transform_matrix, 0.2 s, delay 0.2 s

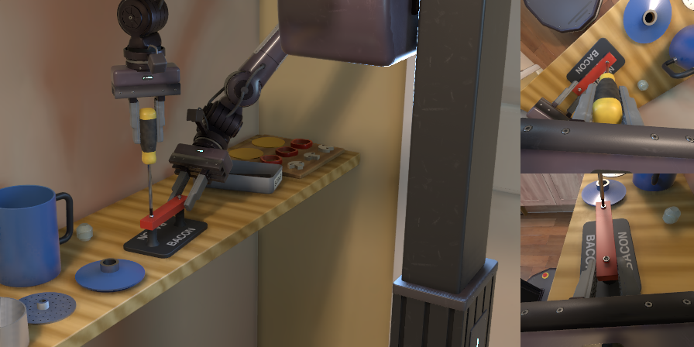R 431 -59 903, -9 83 -56, 99 11 0, 25. L 421 47 1064, 0 0 -100, 68 73 0, 28. Base. Camera -477 1169 1500, 48 -81 -33, -86 -52 1
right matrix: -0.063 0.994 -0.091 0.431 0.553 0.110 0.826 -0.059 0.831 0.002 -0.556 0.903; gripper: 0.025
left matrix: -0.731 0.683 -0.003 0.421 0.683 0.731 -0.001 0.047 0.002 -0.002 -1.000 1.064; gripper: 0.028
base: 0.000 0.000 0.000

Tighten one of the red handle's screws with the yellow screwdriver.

right matrix: -0.062 0.994 -0.091 0.432 0.552 0.110 0.826 -0.059 0.831 0.001 -0.556 0.903; gripper: 0.001
left matrix: -0.102 0.995 0.003 0.420 0.995 0.102 -0.002 0.046 -0.002 0.003 -1.000 1.060; gripper: 0.000
